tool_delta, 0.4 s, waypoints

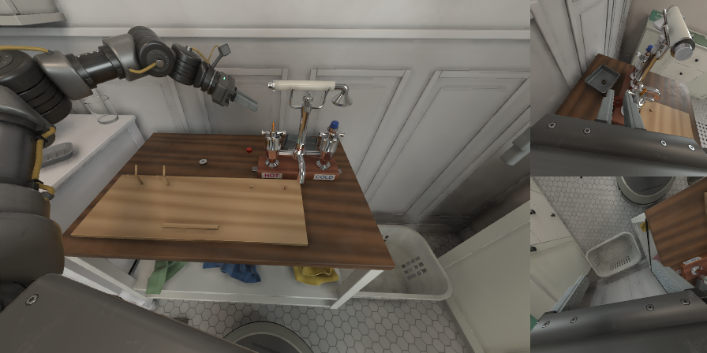R 462 188 225, 0 100 0, -96 0 28, 110. L -36 240 563, 84 54 9, 11 0 -99, 18. Base. Head 16 44. Camera 459, 0 70 72, 100 0 0

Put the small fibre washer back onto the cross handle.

R500500500 L527559543501501499497
